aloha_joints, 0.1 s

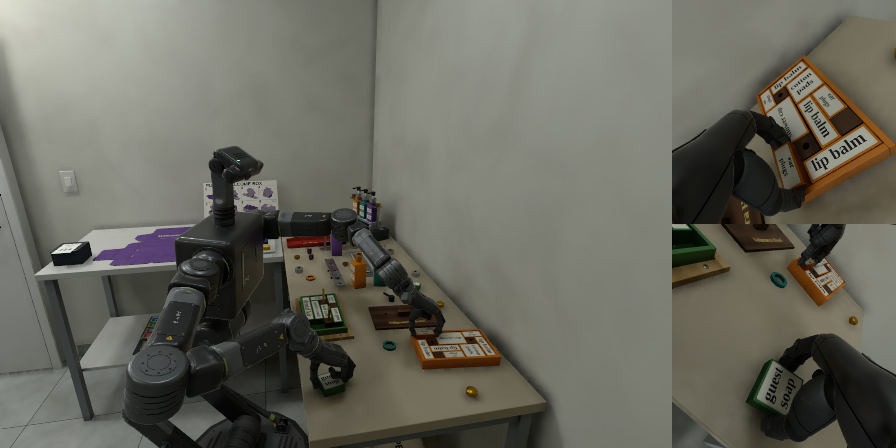R joints 79 79 -90 137 55 -51 39, 365 -232 24, 0 0 -100, 87 49 0, 65, tips 15 7 124, 23 87 125, 7 87 125, -10 41 66, -22 39 59. L joints 96 4 -105 66 61 -68 82, 630 -20 45, 1 -1 -100, -99 -17 -1, 54, tips 14 -12 124, 24 -81 126, 7 -81 126, -10 -43 56, -22 -42 51. Torso joints 268. Base. Camera 476 -1008 719, -11 94 -32, 99 12 0
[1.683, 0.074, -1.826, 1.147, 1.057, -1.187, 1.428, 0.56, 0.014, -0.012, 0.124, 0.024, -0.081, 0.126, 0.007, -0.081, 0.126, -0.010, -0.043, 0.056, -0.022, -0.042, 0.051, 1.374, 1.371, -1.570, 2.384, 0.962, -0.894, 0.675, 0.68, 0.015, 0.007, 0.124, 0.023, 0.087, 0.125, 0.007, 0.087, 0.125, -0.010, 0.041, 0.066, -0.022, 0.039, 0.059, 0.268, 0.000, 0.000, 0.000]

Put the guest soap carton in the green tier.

[1.683, 0.074, -1.826, 1.147, 1.057, -1.186, 1.428, 0.57, 0.014, -0.011, 0.124, 0.024, -0.082, 0.126, 0.007, -0.082, 0.126, -0.011, -0.043, 0.056, -0.021, -0.041, 0.051, 1.374, 1.370, -1.570, 2.383, 0.962, -0.895, 0.675, 0.58, 0.015, 0.012, 0.124, 0.023, 0.082, 0.125, 0.007, 0.082, 0.125, -0.010, 0.041, 0.066, -0.021, 0.039, 0.059, 0.268, 0.000, 0.000, 0.000]
